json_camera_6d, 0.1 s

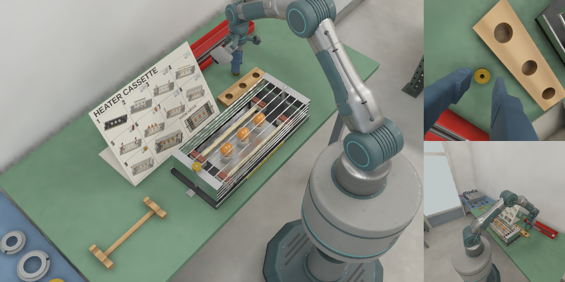R 91 -277 1787, -1 67 74, -22 72 -65, 36. Base. Camera 1347, -2 -58 -82
{"arm": {"position": [0.091, -0.277, 1.787], "rotation": [0.975, 0.174, -0.139, -0.222, 0.723, -0.655], "gripper": 0.036}, "base": [0.000, 0.000, 0.000]}

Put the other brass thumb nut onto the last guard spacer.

{"arm": {"position": [0.091, -0.275, 1.790], "rotation": [0.975, 0.174, -0.139, -0.222, 0.722, -0.655], "gripper": 0.036}, "base": [0.000, 0.000, 0.000]}
